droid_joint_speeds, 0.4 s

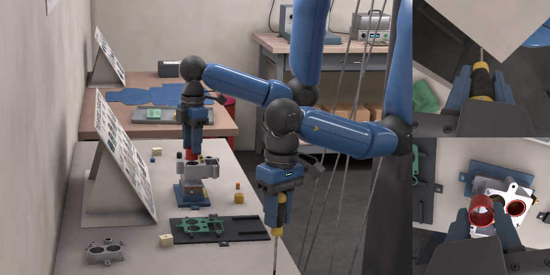R joints 19 -6 116 0 -110 -25, 373 -313 172, 0 1 -100, 11 -99 -1, 35. L joints 0 -1 112 0 -110 -78, 420 215 178, 0 0 -100, -98 -20 0, 29. Torso joints 845. Base. Camera 1120 1278 746, -43 -86 -30, -90 44 2

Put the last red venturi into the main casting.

[0.18, -0.04, -0.01, 0.01, 0.06, -0.01, 0.67, 0.00, 0.00, 0.00, 0.00, 0.00, 0.00, 1.00, 0.000, 0.000, 0.000, 0.000]
